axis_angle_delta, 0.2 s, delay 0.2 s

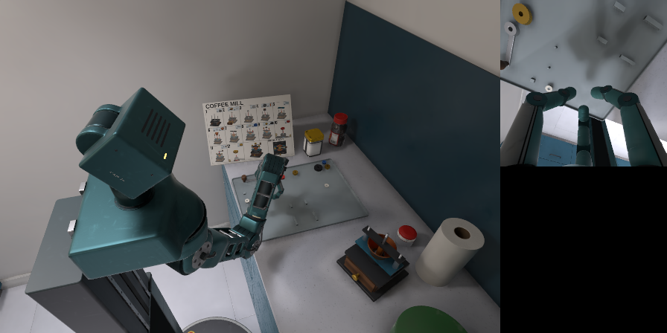R 368 361 116, 1 3 -100, -3 -100 -3, 28, tips 0 -22 152, 19 11 153, -19 11 152. Base. Camera 169 -387 991, 13 72 -68, 98 -21 -4

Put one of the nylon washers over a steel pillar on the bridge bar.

position: -6.0 6.1 -4.9; rotation: -0.08 0.04 1.00 14.6; gripper: 2.8; thumb: 0.0 -0.1 0.0; index: 0.0 0.1 0.0; middle: 0.0 0.0 0.0
base: 0.0 0.0 0.0
